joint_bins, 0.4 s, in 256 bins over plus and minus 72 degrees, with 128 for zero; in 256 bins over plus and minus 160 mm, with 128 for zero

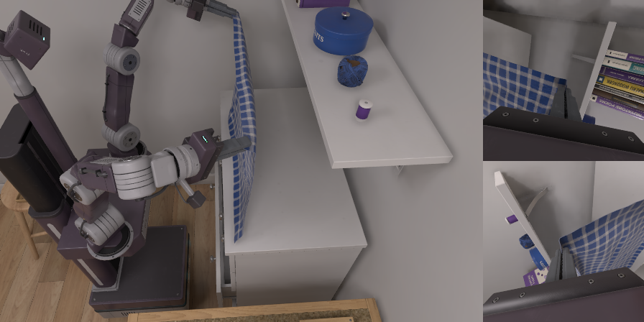R joints 37 11 49 65 86 47, 490 -215 1290, 77 55 -32, -38 -1 -92, 2. L joints 49 13 43 49 74 48, 491 392 1289, 93 -4 -37, 37 0 93, 2. Torso joints 479. Camera 454 -729 1842, 4 64 -76, 100 -6 0

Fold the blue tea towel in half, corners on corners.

118 140 132 126 113 117 0 115 136 139 125 108 121 0 128
